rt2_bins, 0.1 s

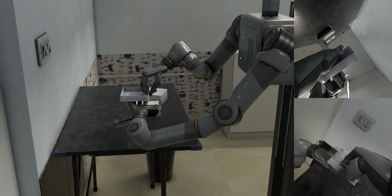R 530 -39 203, 21 7 -97, 97 8 22, 0, tips 17 39 123, 24 53 125, 6 51 124, -13 48 121. L 586 -22 230, 0 -48 88, 10 88 47, 26, tips 58 -103 74, 33 -140 100, 6 -151 104, -22 -144 97. Camera 575 1397 691, -2 -94 -34, -100 3 -2

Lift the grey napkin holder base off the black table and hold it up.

0 129 128 126 128 128 128 254 128 128 128 128 128 128 128 128 128 128 128 128 128 128 128 128 128 128 185 128 128 128 128 128 128 128 128 128 128 128 128
